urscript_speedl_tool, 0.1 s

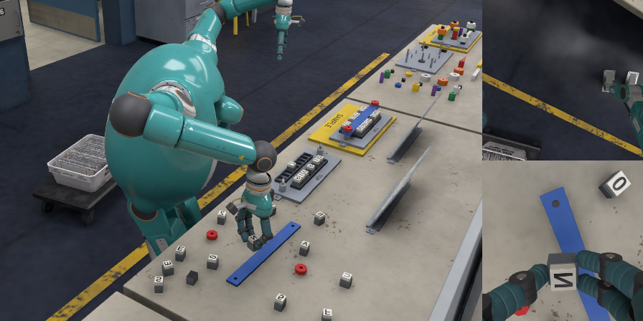R 69 851 1069, -1 100 -1, -59 0 80, 21, tips 0 -19 145, 12 19 147, -12 19 147. L 183 706 2051, 1 100 0, -11 0 -99, 126, tips 0 75 145, 12 -74 147, -12 -74 147. Base. Camera 954, 2 51 86, 100 -4 0

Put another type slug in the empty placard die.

speedl(in_tool([-0.231, 0.153, 0.005, -0.04, 0.00, -0.18]), a=5) # right
rq_move(242) # right
set_thumb([0.000, 0.000, 0.000]) # right
set_index([0.000, 0.000, 0.000]) # right
set_middle([0.000, 0.000, 0.000]) # right
speedl(in_tool([0.000, 0.000, 0.000, 0.00, 0.00, 0.00]), a=5) # left
rq_move(0) # left
set_thumb([0.000, 0.000, 0.000]) # left
set_index([0.000, 0.000, 0.000]) # left
set_middle([0.000, 0.000, 0.000]) # left
set_base([0.000, 0.000, 0.00])
